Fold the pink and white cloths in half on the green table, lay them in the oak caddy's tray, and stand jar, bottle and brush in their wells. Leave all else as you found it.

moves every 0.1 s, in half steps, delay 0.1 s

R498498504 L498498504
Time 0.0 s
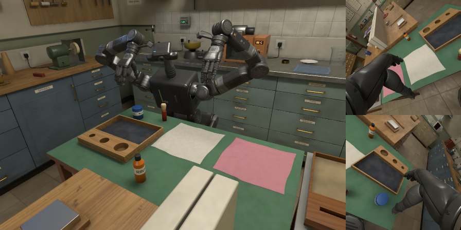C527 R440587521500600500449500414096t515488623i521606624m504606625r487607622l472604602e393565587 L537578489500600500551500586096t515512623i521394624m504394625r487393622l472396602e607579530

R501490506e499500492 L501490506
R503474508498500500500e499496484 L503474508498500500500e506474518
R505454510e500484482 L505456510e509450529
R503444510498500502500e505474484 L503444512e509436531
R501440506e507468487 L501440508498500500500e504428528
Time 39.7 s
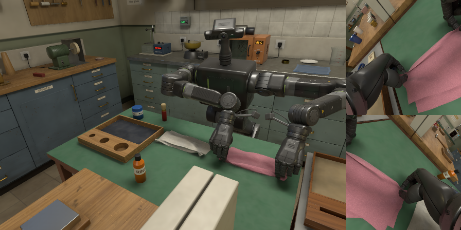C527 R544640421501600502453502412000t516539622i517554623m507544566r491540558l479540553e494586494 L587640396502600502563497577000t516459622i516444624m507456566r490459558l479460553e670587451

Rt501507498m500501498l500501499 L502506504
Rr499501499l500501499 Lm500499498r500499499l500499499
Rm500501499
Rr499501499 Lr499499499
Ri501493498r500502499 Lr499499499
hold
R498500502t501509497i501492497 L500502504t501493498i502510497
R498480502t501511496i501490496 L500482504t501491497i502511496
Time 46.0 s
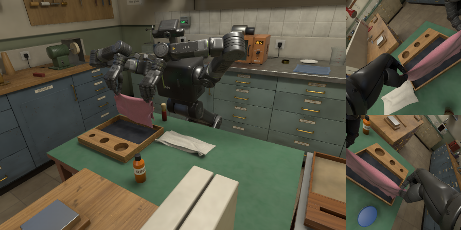C527 R426598507500600501453501412000t515539623i517553624m507545563r490543556l478542551e383570583 L468599480501600501563499577000t516458622i517445624m507455563r490458556l478458551e562545487

hold
hold
hold
hold
hold
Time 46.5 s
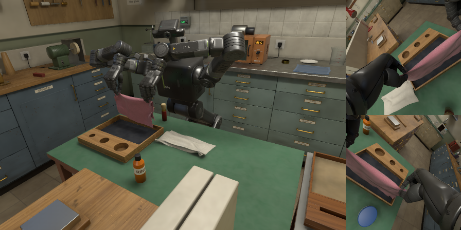C527 R426598507500600501453501412000t515539623i517553624m507545563r490543556l478542551e383570583 L468599480501600501563499577000t516458622i517445624m507455563r490458556l478458551e562545487

R502524500 L500524500
R500550498 L500550496
R491570487500498500500 L493570485500498500500r500499500
R481572472 L481570472e476528474
R474572460 L472570460e468548461
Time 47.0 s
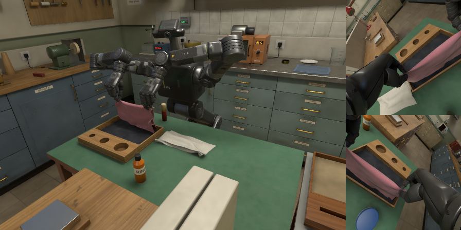C527 R424611504500600501454501411000t515539623i517553624m507545563r490543556l478542551e381577583 L466611477501600501563499578000t516458622i517445624m507455563r490457556l478458551e559549484

R470568452 L470566452e466554461
R468562451 L469560449e467546469
R468560451 L470558450
R470550454 L470550454
R472540460 L472540460
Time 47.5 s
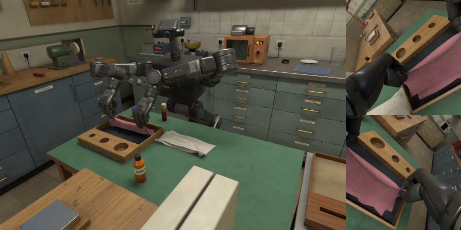C527 R416627491501600502454502411000t515539623i517553624m507545563r490543556l478542551e381586578 L458627464501600501563498578000t516458622i517445624m507455563r490457556l478458551e550559476

R477530464 L477528464
R481520470 L481518472e481524490
R488508483t501508497i501493497m500500502r500499502l500499501 L488510483t500494498i501508497m500500502r500501502l500501501
Rt500499500i499502500m500498506r500499503l501498505 Lt499503501i499499500m500501507r500501503l501501502
Rt500493501i499508501m500497508r500498508l500499505 Lt499509502i499494501r500502508l501502507
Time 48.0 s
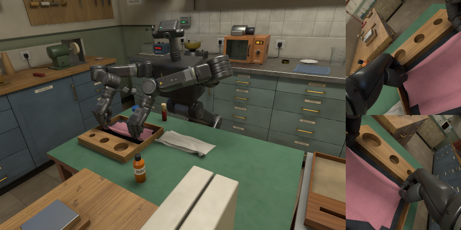C527 R411632485500600501454501411000t515539623i517554624m507545565r490542558l478541552e382589575 L453632457501600501563499578000t516459623i516444624m507456565r490458558l478459552e546564474

Rt500492502i499509502m499499508r500499505l501498507 L502496504t499510502i499493502m499501508r500502507
Li499494501
Rm500501503r500500502 Lr500500502l500500502
Rt500499500m500500502l500500501 Lt500501500m500500502r500500502
Rr500500502
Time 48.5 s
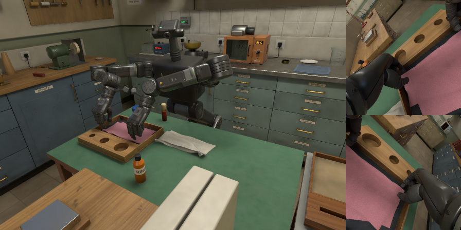C527 R411632485500600501454501411007t515531625i516563626m506543574r490541564l479539559e382589575 L453632457501600501563499578006t515469625i515437625m506457574r490460566l478460559e546564474

Ri500499500r500500502
hold
Rr500499501
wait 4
R502498500
hold
hold
R502498502
hold
hold
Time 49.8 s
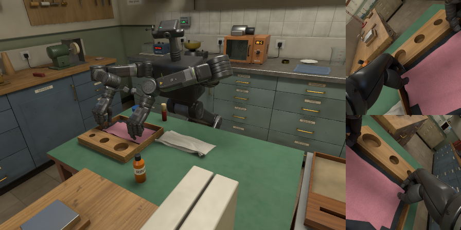C527 R412632485500600501454501411006t515531625i516562626m506543574r490540566l479539559e382589575 L453632457501600501563499578006t515469625i515437625m506457574r490460566l478460559e546564474

R517498515500496500500 L505498514498508500500
R535498529498494500500 L512498525498516500500
R548496538498490500500 L519496536500522500500
R552496540500490500500 L522496544500528500500
R554498539500490500500 L520498546500530500500
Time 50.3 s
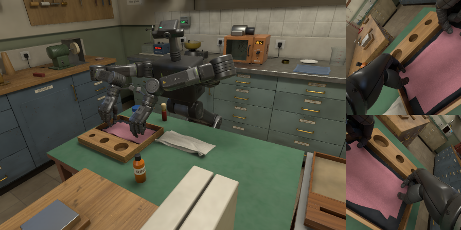C527 R420632491500600500459500409007t515531625i516562626m506543574r490540566l479539559e381589577 L457632464501600500573499568006t515469625i515437625m506457574r490460566l478460559e551563475

R552504538500490500500 L520504544500528500500
R535514527500492500500 L515514531500520500500
R520522516 L510522519500512500500
R507518507 L505518510
R502506504500498498500
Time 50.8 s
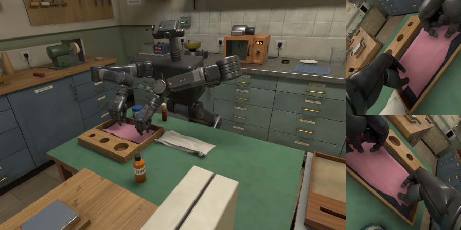C527 R428636497500600500464500407007t515531625i516562626m506543574r490540566l479539559e381590577 L460636471501600500583500556006t515469625i515437625m506457574r490460566l478460559e555565474

hold
L500496502
hold
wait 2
R502504502 L500504502
R502510502 L500510502
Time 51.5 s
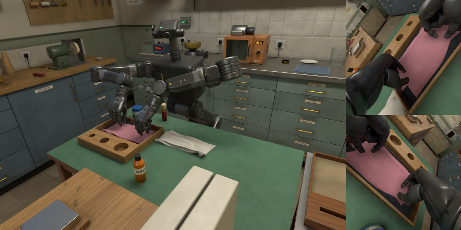C527 R428636497501600500465500406007t515531625i516562626m506543574r490540566l479539559e381591578 L460636471501600500583499556006t515469625i515437625m506457574r490460566l478460559e555565474

R502510502 L502510502
R500504502 L502504502
R500502502 L502502502
L500504502
hold
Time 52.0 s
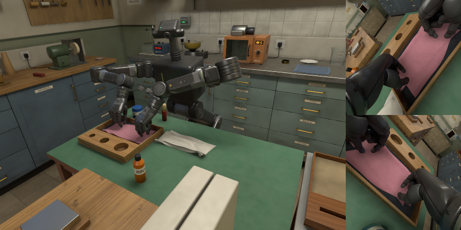C527 R428638497501600500465500406006t515531625i516562626m506543574r490540566l479539559e381592578 L460638471501600500583500556006t515468624i515437625m506457574r490460566l478460559e555566474

Li500501500
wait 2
R498502502500498502500t499501500 L501502506500498500500
R492502503500492502500 L501502514500494500500
R486502503500488500500 L500502522502488500500t501501500
R482502504500486500500 L500502528502486500500
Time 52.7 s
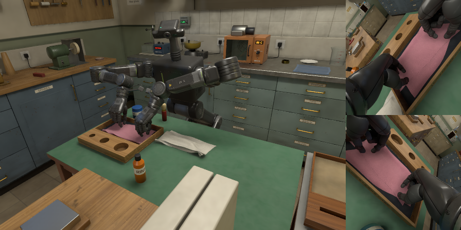C527 R427638497500600500468500405006t515532624i516562626m506543574r490540566l479539559e380592579 L460638472501600500581500558005t514468624i515438625m506457574r490460566l478460559e554565474

R482502506502486500500 L500500528500486500500
R484500505502486502500t499499500i499500500 L500500528500486500500
R484500505500488502500 L500502524500486500500
R486502503500488500500t499498500 L500502522500488500500t501502500
R490502503500492500500 L499500516
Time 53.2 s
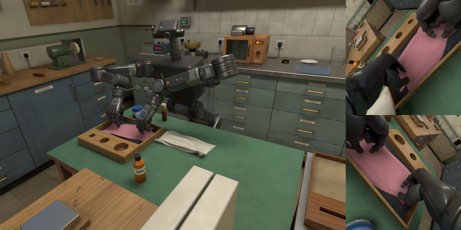C527 R423638498500600501479501402005t515532624i515562626m506543574r490540566l479539559e378592583 L460638478500600500573500568006t515468624i515438625m506457574r490460566l478460559e550563475

Ri500501500 L501500510502496500500t501502501
Ri500501499
L500500504500500500500
Rt498498500 L500502502
hold
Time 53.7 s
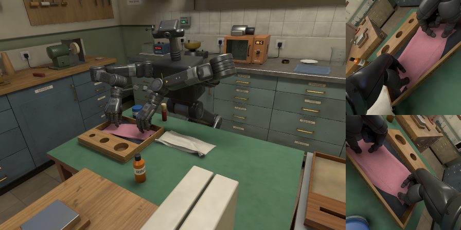C527 R423638498500600501482501402006t515532624i516562625m506543574r490540566l479539559e378592584 L459638479500600500572500570007t515469625i515438625m506457574r490460566l478460559e549563475

R500498502t499499500i500501500 L500500502t500503500i499498500
R500490502 L500490502i499497500
R500478502t500498500i500502500 L500480502t500503500
R500472502i499502501 L502474504
R500474502 L502474504t500499500
R500486502 L502484502
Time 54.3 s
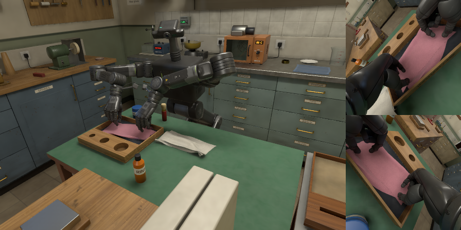C527 R422634498500600501482501402009t515530624i515564625m506543574r490540566l479539559e378590584 L459634479500600501572499569011t515472625i515436625m506457574r490460566l478460559e550560476

Li500501500
Li500501500
R502498502
Li500499500
Li500499500
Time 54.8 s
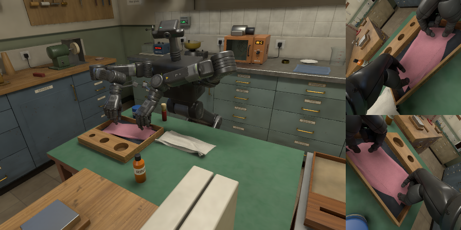C527 R422633498500600501482501402009t515530624i515564626m506543574r490540566l479539559e378590584 L459633479500600501572499569009t515471625i515436625m506457574r490460566l478460559e550560476

hold
hold
R510480495t500494501i500505500 L511480493t500505500i500495500
R525462486500502500500t500491501i500509500 L526462480t500509500i500491500
R550458470500506500500t500492500 L553458461500498500500
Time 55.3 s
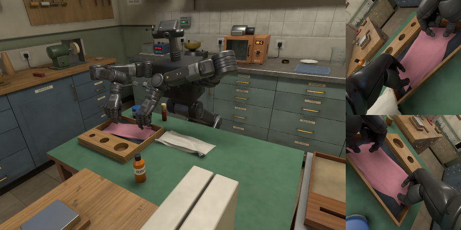C527 R424629496500600501481501402016t515525625i515569626m506543574r490540566l479539559e379588582 L462629477500600500572499569016t515475625i515432625m506457574r490460566l478460559e554559477

R570468456500510500500 L575468445502496500500e587514508
R582476447500512500500 L587478436502496500500e597528509
R586480446500512500500 L586482432500496500500e594532514
R584488448500512500500 L587488434500496498500e588538516
R584490446498512500500 L585490434
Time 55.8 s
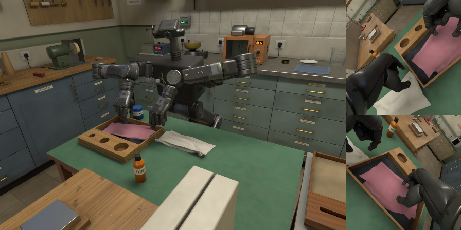C527 R444624483500600502472502404022t515521624i515573626m506543574r490540566l479539559e393582561 L482624461500600501569499572023t515479625i515427625m506457574r490460566l478460559e578565480

R582494447498512500500 L585494436500498498500
R584496446500512498500 L585496436500496498500
R584498448500512498500 L587496434
R584498448500512500500 L587498434500496500500
R584500448498512500500 L585498434500496500500e548548522
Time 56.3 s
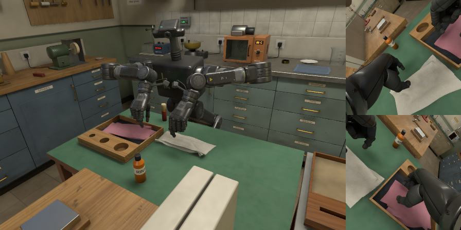C527 R465623469501600502462502408023t515521624i515573626m506543574r490540566l479539559e414580543 L504623444501600502568498574023t515480625i515427625m506457574r490460566l478460559e595575486

R580504451498512500500 L583502438500496498500e538542519
R563522460498512500500 L570520448500496498500
R544538472500510500500 L551536461
R521546488500508498500 L526546482
R508540497498506498500 L509542493498498498500
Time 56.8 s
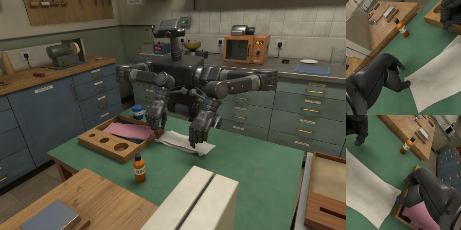C527 R480630459501600503453503412023t515521624i515573626m506543574r490540566l479539559e432583535 L520630431501600502566497575023t515480625i515427625m506457574r490460566l478460559e602584490

R500524502 L500526502
hold
R500498504500500500500
hold
L500498502
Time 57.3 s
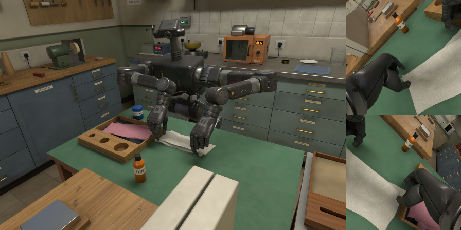C527 R480634459501600502452502412023t515521624i515573626m506543574r490540566l479539559e432585535 L520634431502600502565498576023t515480625i515427625m506457574r490460566l478460559e602584490

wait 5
R496498504 L498496504
hold
L498496502
hold
hold
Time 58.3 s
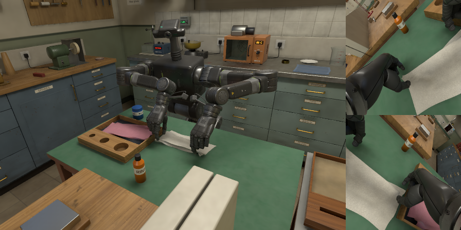C527 R480634459501600502452502412023t515521624i515573626m506543574r490540566l479539559e432585535 L520634431502600502565498576023t515480625i515427625m506457574r490460566l478460559e602584490

hold
R496508498 L498510504
R491530493 L498530504500498500500
R489538491500498500500 L498538502
R494526497 L498524502500498502500
R496510500 L498508502
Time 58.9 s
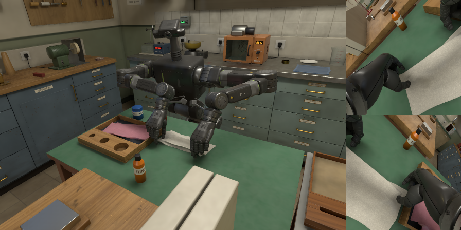C527 R478640458501600502453502412022t515521624i515573626m506543574r490540566l479539559e431588534 L520640431501600502564498577023t515480625i515428625m506457574r490460566l478460559e602585490

R500506504 L500506504
hold
hold
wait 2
R500504504t501505500i500494500 L502504504t501493500i500505500
R501504506t500511500i500489500 L503504506502500498500t501487500i500511500
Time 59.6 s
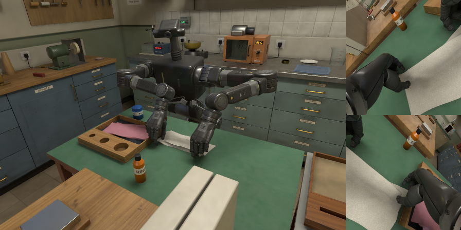C527 R478640458501600501453501412022t515521624i515573626m506543574r490540566l479539559e431588534 L520640431501600502564498577023t515480625i515427625m506457574r490460566l478460559e602585490

R503504508500500502500t500512500i500488500 L505504506i500512500
R503506510t500501500i500494499 L505506508502500498500t500496499i500504499
R503506512502500500500t501506499i502488497m500500499r500500499l500501499 L507506509t500492498i501511497m500500498r500500498l501500499
R505504512t501510497i502483495m500500497r500500497l501500497 L507504511t501488497i502516496m500500497r500500497l501500497
R505502512t501512497i503483496l501500497 L507504509t501486497i503518496m500500497r500500497
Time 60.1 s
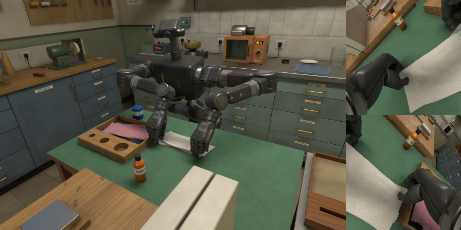C527 R479640459501600501453501412003t515534623i516560624m506543573r490540565l479539558e431588534 L521640432501600502564497577003t515465623i516439624m506457572r490460565l479460558e603586490

R503502510i501490497m500500497r500500497l501501497 L505502508t501490497m500500497r500500497
Rm500500497r500500497l501500497 L503500506t501493498m500500497r500500497l500500498
R500502504t501505499m500500497r500500497l500500498 L500502504i500506498m500500497l500500498
Rt501506498i501494498m500500497r500500497l500500498 L500502504t500493498m500500497r500500497l500499498
R500504504m500500497r500500497l500500498 L500504504i501507498m500500497l500499498
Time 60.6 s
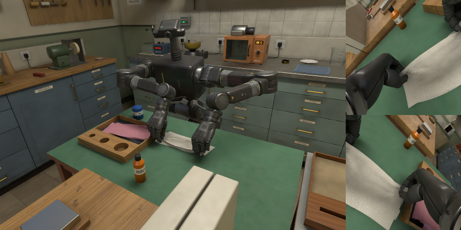C527 R480640460501600501453501412000t515539622i517554623m506544568r491540560l479539554e431588534 L521640433502600502564497577000t516460623i516445623m506457568r490460561l479460554e603586491

Rm500500497l500501498 Lm500500497r500499497l500499498
Rm500500497r500501498l500501498 Lt501492498m500500497l500499498
Rm500500497 Li501508498r500499498l500499498
Rm500501498l500501499 Lt501492497m500499498r500499498
Rm500501498r499501499 Lt501491497
Rm500501499l500501499 Li502509497m500499499r500499499
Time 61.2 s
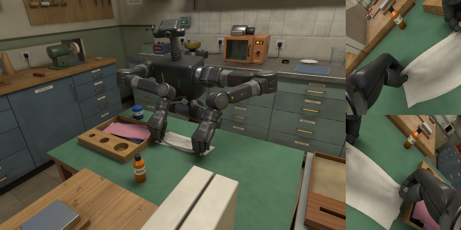C527 R479640460501600501453501412000t515539622i517554623m506545563r490541557l478541551e431588534 L521640433502600502564497577000t516460623i516445624m507456563r490458556l478458551e603586491

Rr499501499 Lr500498499
R498500504t501508498i501492498r500502499 L502502504t501489496i502511496
R498480504t501509497i501491497 L500482504t501487495i502512495
R500458504t501510497i502490496 L500460504
R503438506t501511496i502489496 L501438506i502512495
R503430510 L503430510
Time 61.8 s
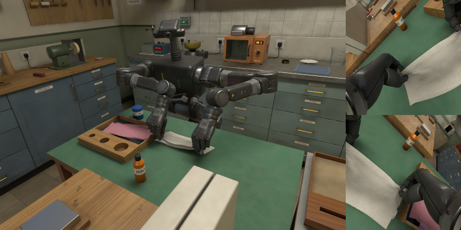C527 R480634460501600501452502412000t516539622i517554623m506545563r490543556l478542551e431584535 L521634433502600503564497577000t516460623i517445624m507455563r490457556l478458551e604585491

R507420515 L505420514
R510414519 L508412517
R514406521t501512496e519436510 L510406519498500500500
R516408523e521428514 L512406523
R514408525i502489496e522424522 L510408525
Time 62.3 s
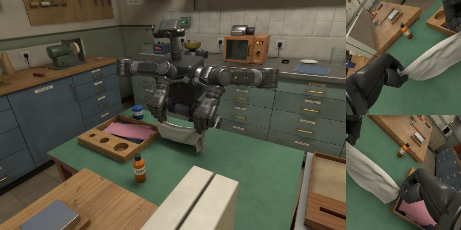C527 R483612464501600501452501412000t516539623i517554624m506545563r490543556l478542551e434569538 L524612437501600502564498577000t516460623i518445624m507455563r490457556l478458551e605582493

R507412530e514428527 L502410528500500502500
R478428542t501512496i502488495e485434535 L475428538
R447450555t501513496e448450545 L444450553498500500500
R421476561500500500500i501488495 L421478563
R411492562 L411492564
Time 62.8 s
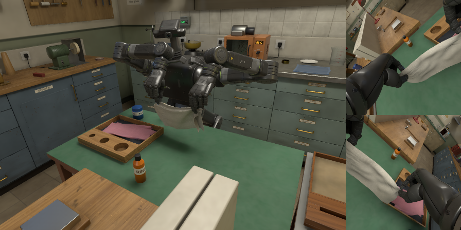C527 R475597475500600501452501412000t516539623i517554624m506545563r490543556l478542551e425555548 L515597448501600501564499577000t516460623i518445624m507455563r490457556l478458551e600572492

R409500562t501513495i502487495 L409502562e454456480
R411502564 L411504564e444454479
R411500564 L411502564500498502500e440452481
R409500564500498500500 L409500564
R407500564t501514495 L409500564
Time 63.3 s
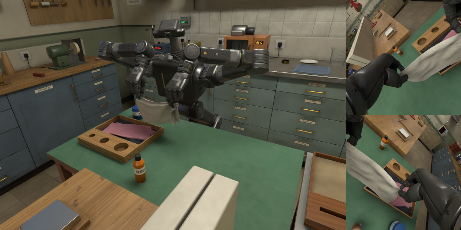C527 R451597491500600500453501412000t516539623i518554624m506545563r490543556l478542551e402556564 L492598463501600501563499578000t516460623i518445624m507455563r490457556l478458551e585559487

R409502562 L411500564
R411502562e434532570 L411502562e413452494
R417502558i502486495 L417502560e413458496
R430500548 L430502548e424466501
R449500537i501486494 L449498537e444476503
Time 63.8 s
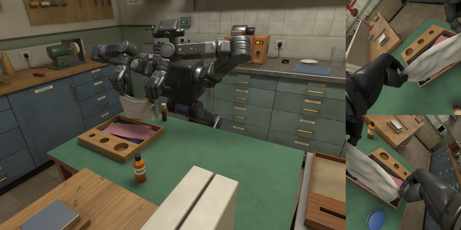C527 R430598505501600500453500412000t516539624i519553625m506545563r490543556l478542551e386563583 L470598478501600501563499577000t516460623i518445624m507455563r490457556l478458551e565547486

R476500520t501515495i500486494 L476498520
R493498507
hold
Rt502515494
hold
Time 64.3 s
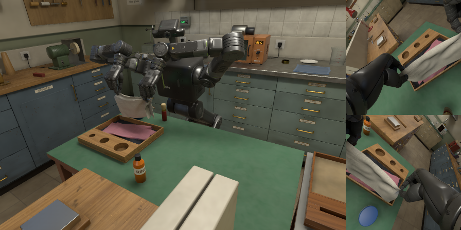C527 R426598507501600501453501412000t514539624i516554625m506545563r490543556l478542551e384564587 L467598480500600501563499578000t516460623i518445624m507455563r490457556l478458551e561545487

L500498502
hold
hold
hold
hold
